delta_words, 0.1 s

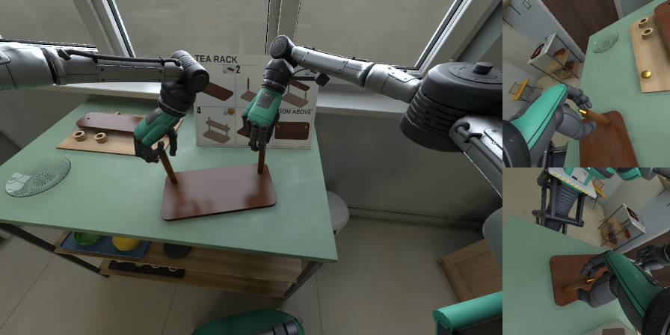R 42 358 407, -1 100 0, -51 -1 -86, 26, tips 15 26 124, 24 67 125, 6 67 126, -10 40 66, -21 39 60. L -217 358 360, 0 100 0, 91 0 41, 27, tips 15 -26 125, 24 -67 125, 7 -67 125, -10 -40 66, -22 -39 59. Base. Head -11 41. Camera 493, 2 75 66, 100 -2 0

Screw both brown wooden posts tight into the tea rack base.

R right 0 tipaway 0 close 8t500505500i500495500m500494500l500500499 L up 1 near 1 tipaway 0 close 8t500494500i500505500m500505500r500500500l500500500 B500500500
